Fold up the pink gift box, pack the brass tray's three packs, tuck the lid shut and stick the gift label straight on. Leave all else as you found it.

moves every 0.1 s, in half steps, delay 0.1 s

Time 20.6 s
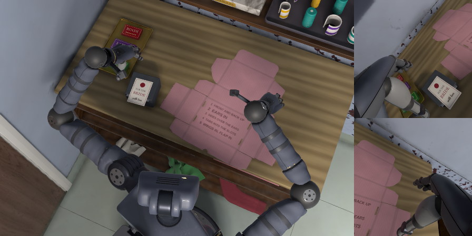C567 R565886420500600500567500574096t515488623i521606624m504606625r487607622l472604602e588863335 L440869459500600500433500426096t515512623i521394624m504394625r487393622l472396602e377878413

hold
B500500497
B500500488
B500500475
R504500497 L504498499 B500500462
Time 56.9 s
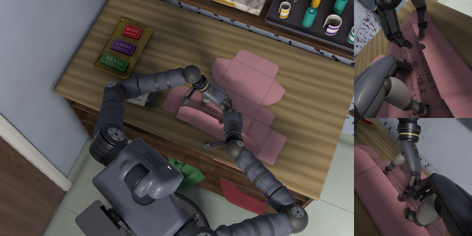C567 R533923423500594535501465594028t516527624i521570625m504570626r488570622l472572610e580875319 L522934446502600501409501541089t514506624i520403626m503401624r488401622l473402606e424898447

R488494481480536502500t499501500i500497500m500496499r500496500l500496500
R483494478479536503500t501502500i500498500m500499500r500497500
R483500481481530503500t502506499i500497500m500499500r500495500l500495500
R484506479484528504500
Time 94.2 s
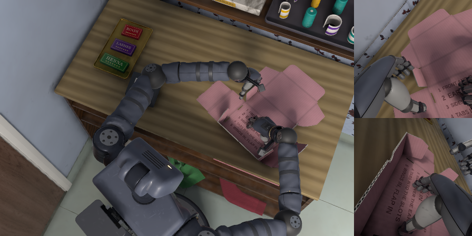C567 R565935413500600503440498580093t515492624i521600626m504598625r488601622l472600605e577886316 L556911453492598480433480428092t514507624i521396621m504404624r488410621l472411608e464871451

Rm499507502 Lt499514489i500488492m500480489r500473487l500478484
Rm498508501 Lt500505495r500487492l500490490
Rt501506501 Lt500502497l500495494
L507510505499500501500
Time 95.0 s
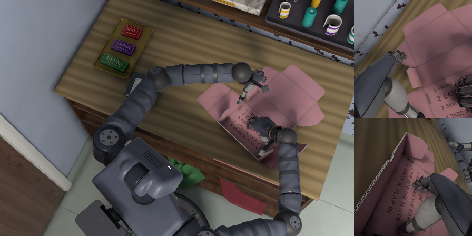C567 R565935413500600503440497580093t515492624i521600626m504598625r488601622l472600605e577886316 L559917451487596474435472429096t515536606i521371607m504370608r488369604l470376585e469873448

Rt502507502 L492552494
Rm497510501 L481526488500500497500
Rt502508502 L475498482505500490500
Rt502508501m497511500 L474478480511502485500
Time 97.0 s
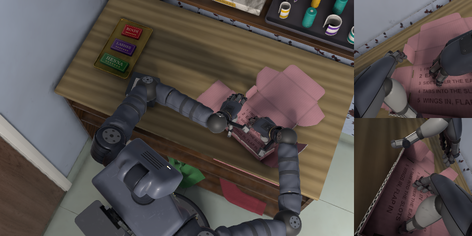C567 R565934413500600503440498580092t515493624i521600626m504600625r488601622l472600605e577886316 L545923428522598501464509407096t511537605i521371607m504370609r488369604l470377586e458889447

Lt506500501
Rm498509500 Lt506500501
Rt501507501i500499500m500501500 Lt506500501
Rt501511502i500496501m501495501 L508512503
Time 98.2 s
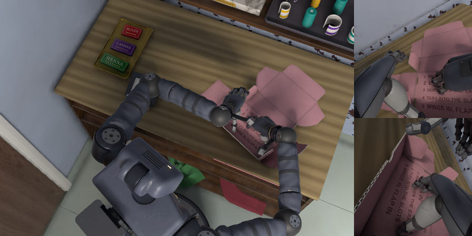C567 R565935413500600502440498580096t515491624i522599626m503607624r488601622l472600605e577885317 L547910430519598498463506407096t516536606i521371607m504370609r488369604l470377586e460883448

Rt500519503i499494501 L524494568485532519500
L527494568485532519500
L525494569486532521500
Rt500517503m501493502 L523494561488528519500
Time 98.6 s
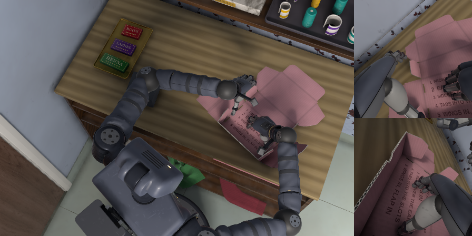C567 R565935413500600502440498580096t515491624i521599626m503607624r488601622l472600605e577885317 L550908443502599485442489419096t516536606i521371607m504370609r488369604l470377586e459877451

L515500538494516511500
hold
L504506504500502500500
hold
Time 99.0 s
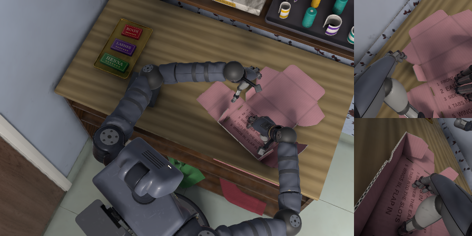C567 R565935413500600502440498580096t515491624i521599626m503607624r488601622l472600605e577885317 L552906451492598480433480428096t516536606i521371607m504370609r488369604l470377586e462873451

hold
hold
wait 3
L527534508494498508500
L546560512488496514500
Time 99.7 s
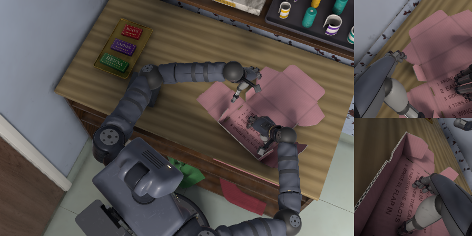C567 R565935413500600502440498580096t515491624i521599626m503607624r488601622l472600605e577885317 L552906451492598480433480429096t516536606i521371607m504370609r488369604l470377586e461873451

L543570509488498511500e542508475
L525568507493500507500
L511564506
L504560502
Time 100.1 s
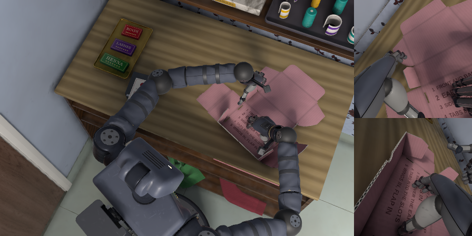C567 R565935413500600502440498580096t515491624i521599626m503607624r488601622l472600605e577885317 L559919451485595473436470430096t516536606i521371607m504370609r488369604l470377586e470875446

L493544493
L481524485501498499500
L477496480506500492500
L473478479511502485500
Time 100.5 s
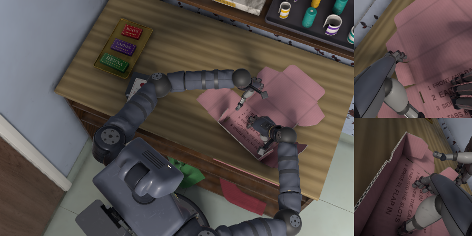C567 R565935413500600502440498580096t515491624i521599626m503607624r488601622l472600605e577885317 L556927449485595473436470429096t516536606i521371607m504369609r488369604l470377586e467880446

L470474473512502484500m500504501
L467478470512502486500
L467486470509500492500
L469492472507500493500e470498511
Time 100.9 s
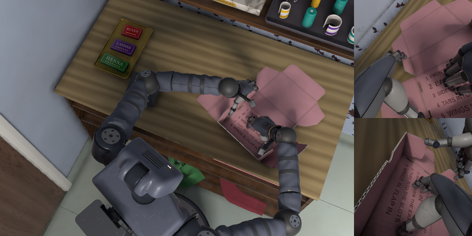C567 R565935413500600502440498580096t515491624i521599626m503607624r488601622l472600605e577886317 L549921443496598483432485428096t516536606i521371607m504370608r488369604l470377586e456882451

L469500469506500495500m500499500
L467508470504502496500
L466518471506504495500
L470522476509504492500
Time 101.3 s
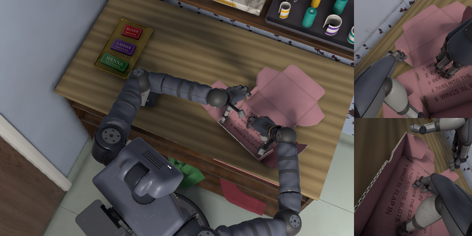C567 R565935413500600502440498580096t515491624i521599626m503607624r488601622l472600605e577886317 L541920436502599488432493427096t516536606i521371607m504370608r488369604l470377586e449883452

L494526478512486489500
L521524484513466485500
L532516487508458485500
L531510493501462486500
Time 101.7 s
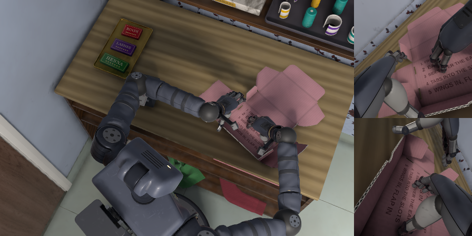C567 R565935413500600502440498580096t515491624i521599626m503607624r488601622l472600605e577886317 L539924431512599498440506420096t516536606i521371607m504369608r488369604l470377586e448888450

L531510496496464487500e541518476
R505548493 L531512496495466488500t504500500
L524514500497478494500t505500500
hold
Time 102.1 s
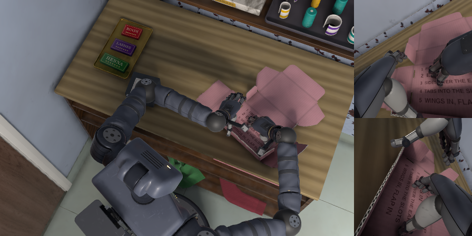C567 R565935413500600502440498580096t514491624i521599626m502607624r488601622l472600605e577886317 L544923429522598501464509407096t512536606i521371607m504369608r488369604l470377586e456892446

Lt505500501
Lt505500501
L508514503t505500501
L507502502t505500500
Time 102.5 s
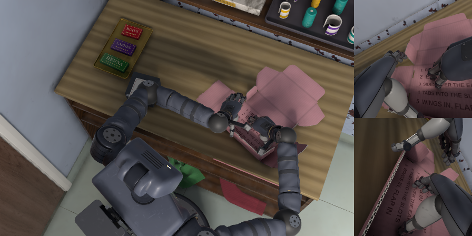C567 R565935413500600502440498580096t514491624i521599626m502607624r488601622l472600605e577886317 L545923429523597500467508406096t514536606i521371607m504369608r488369604l470377586e457893445

L506486500
L504468502
L504456504t498500500
L509454516498506504500t497500500
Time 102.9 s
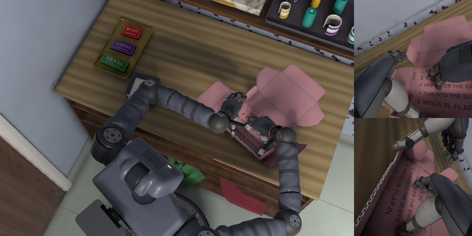C567 R565935413500600502440498580096t515491624i521599626m503607624r488601622l472600605e577886317 L545919428523597501467509406096t519537606i521371607m504369608r488369604l470377586e459892445

L514460530494512508500t497500500e501464518
L520474549489520515500
L525486561486528521500
L527494565485532522500
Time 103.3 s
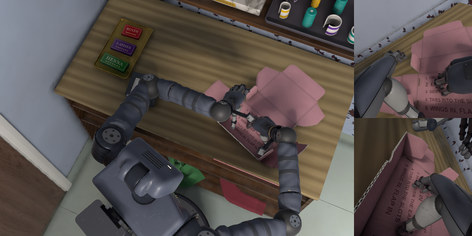C567 R565935413500600502440498580096t515491624i521599626m503607624r488601622l472600605e577886317 L547909433517599496459503409096t516536606i521371607m504369608r488369604l470377586e459885448

L528494566486534521500
L528494566486532521500
L525496561486530518500
L518500538491518511500
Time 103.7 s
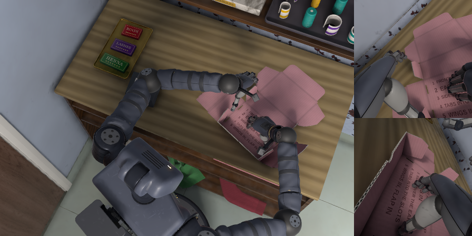C567 R565935413500600502440498580096t515491624i521599626m503607624r488601622l472600605e577886317 L551907446498599483439485422096t516536606i521371607m504369608r488369604l470377586e460878450

L509502516
hold
hold
L528534507494500508500
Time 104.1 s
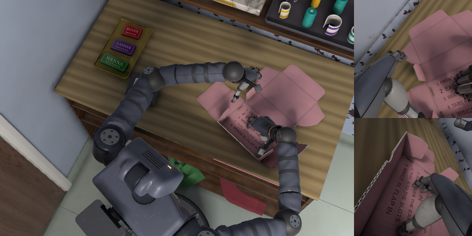C567 R565935413500600502440498580096t515491624i521599626m503607624r488601622l472600605e577886317 L552906450492598480434479428096t516536606i521371607m504369608r488369604l470377586e462875450

L551560508488500514500
L548570505488498511500
L528568504494498505500
L511566503e505518490
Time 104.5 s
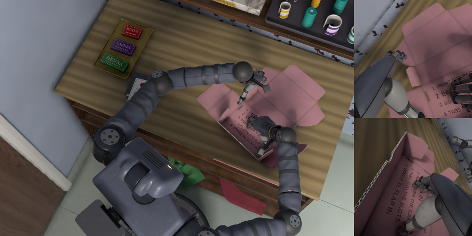C567 R565935413500600502440498580096t515491624i521599626m503607624r488601622l472600605e577886317 L559915450485595473435471429096t515536606i521371607m504369608r488369604l470377586e471877445

L503560500
L493542493
L482524484
L475498482505502493500
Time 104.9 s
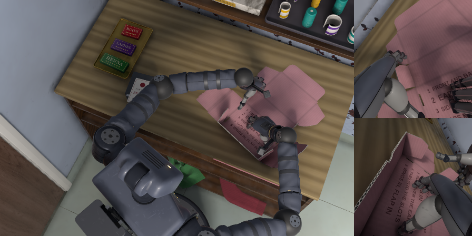C567 R565935413500600502440498580096t515491624i521599626m503607624r488601622l472600605e577885317 L559926449485595473436470429096t515536606i521371607m504369608r488369604l470377586e470881444

L474480480511502485500
L471474475512502484500m500504502
L467478470512500486500
L467486470510500491500
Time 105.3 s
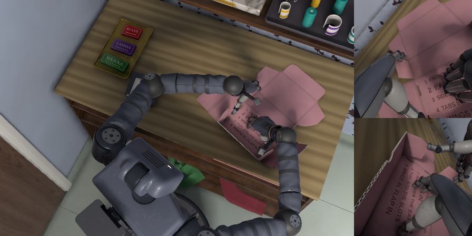C567 R565935413500600502440498580096t515491624i521599626m503607624r488601622l472600605e577885317 L552922444494598480433481429096t515536606i521371607m504369608r487369604l470377586e460884448

L469492469507500493500
L469500469504500496500
L467508470504500496500e471504507
L466516471506504495500
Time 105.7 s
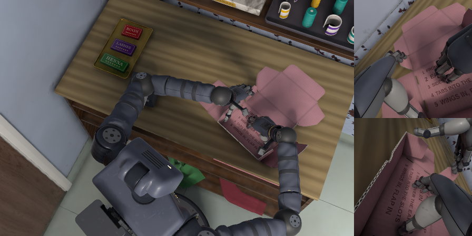C567 R565935413500600502440498580096t515491624i521599626m503607624r488601622l472600605e577885317 L544919437501599487432491427096t515536606i521371607m504370608r488369604l470377586e452886450

L470522476509504492500
L494526481513486488500
L521524484513466485500m500499500
L533516486508460485500
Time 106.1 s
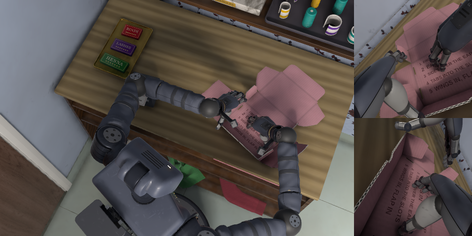C567 R565935413500600502440498580096t515491624i521599626m503607624r488601622l472600605e577886317 L538923431508600495434502425096t515536606i521371607m504370608r488369604l470377586e446889450

L532510490499462487500
L530512494495464488500
L530512497495466488500t504500500
L523514501499478493500t505500500
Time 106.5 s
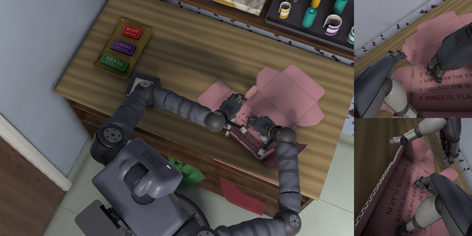C567 R565935413500600502440498580096t514491624i521599626m502607624r488601622l472600605e577886317 L544923428520598500458508409096t512536606i521371607m504369608r488369604l470377586e455895444

L514514503t505500500
Lt505500500
L507514505501498501500
Lt505500500
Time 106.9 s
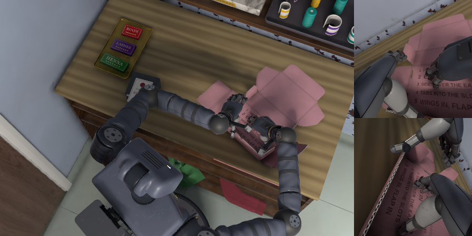C567 R565935413500600502440498580096t514491624i521599626m503607624r488601622l472600605e577886317 L546923428523597501467508406096t514537606i521371607m504369608r488369604l470377585e458897442

L508512503
L507500502
L504484502t503499501e508486506
L504466502
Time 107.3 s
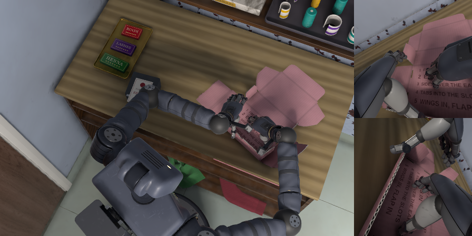C567 R565935413500600502440498580096t514491624i521599626m503607624r488601622l472600605e577886317 L546922427523597501468508406096t517537605i521371607m504369608r488369604l470376585e458897442

L504456507t498500501
L509456519497506506500t497500500
L514460533494514511500
L519474550489524515500
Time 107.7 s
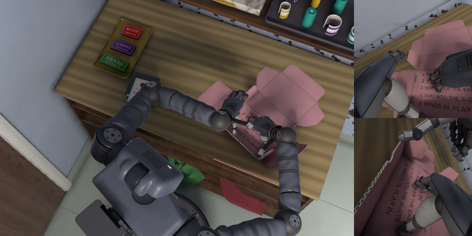C567 R565935413500600502440498580096t515491624i521599626m503607624r488601622l472600605e577886317 L546913428522598500466508406096t517536607i521371607m504369608r488369604l470376585e461892444

L521488562486530518500
L522492569486532521500
L525494569486532521500
L525494569486530521500
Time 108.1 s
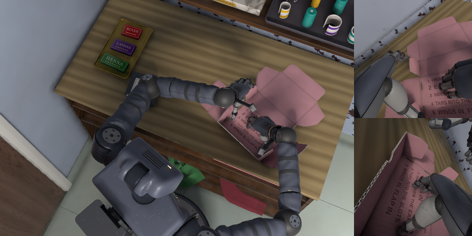C567 R565935413500600502440498580096t515491624i521599626m503607624r488601622l472600605e577886317 L549908439507599489447494415096t515536606i521371607m504369608r488369604l470376585e459885448

L522496563488528519500
L517500539492518512500
L509504516
L504506504500502500500
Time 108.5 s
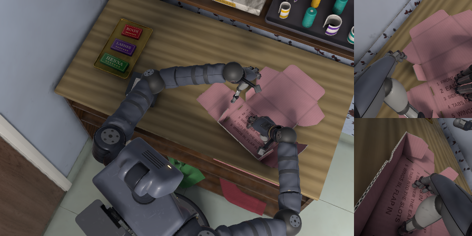C567 R565935413500600502440498580096t515491624i521599626m503607624r488601622l472600605e577886317 L552906451492598480434479428096t515536606i521371607m504369608r488369604l470376585e463878449

L504506504
hold
L510510505499498501500
L528532507493498507500e525498488
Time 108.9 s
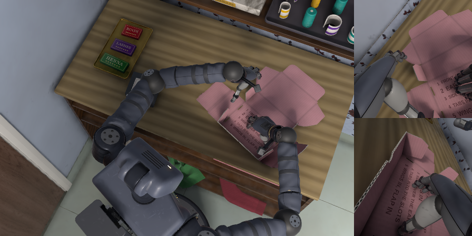C567 R565935413500600502440498580096t515491624i521599626m503607624r488601622l472600605e577886317 L552906451492598480433480429096t515536606i521371607m504369608r488369604l469376585e463878449

L545556511488498514500e546496477
L541568509490498512500
L527568506494498505500
L513566505
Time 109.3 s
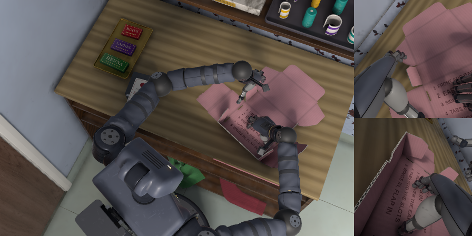C567 R565935413500600502440498580096t515491624i521599626m503607624r488601622l472600605e577886317 L558915451485595474436470429096t515536606i521371607m504369608r488369604l470376585e470878445

L504558502
L493542493499500501500
L482524484500500500500
L477498480506502492500
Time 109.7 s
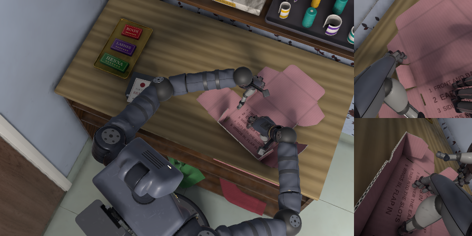C567 R565935413500600502440498580096t515491624i521599626m503607624r488601622l472600605e577886317 L558926450485595472436469429096t515536606i521371607m504369608r488369604l469376585e470884443

L473480479511502485500
L470474473513502485500m499504502
L467478470512500486500m499506503
L466486469510500491500m499510504e460502515
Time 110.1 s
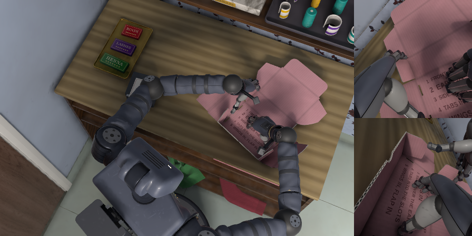C567 R565935414500600502440498580096t515491624i521599626m503607624r488601622l472600605e577886317 L552922445494598480433481428096t515536606i521371607m505363605r488369604l470376585e460887447

L465494467506500495500m499511505
L465500464504500496500m499513506
L463510466504500496500m499512506
L463520469506504497500m499513506
